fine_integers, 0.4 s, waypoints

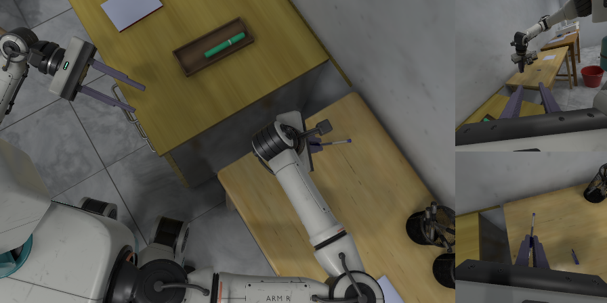R 431 -477 80, 31 -44 -84, -91 -39 -13, 9. L 409 -51 186, -13 -95 -27, -96 19 -22, 42. Camera 141 -329 1022, 23 6 -97, 24 -97 0
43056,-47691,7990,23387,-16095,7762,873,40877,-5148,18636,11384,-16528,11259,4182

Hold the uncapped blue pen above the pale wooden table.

39933,-44258,10277,28210,-12133,8712,7,39188,-14140,17832,9120,-20355,12293,4182
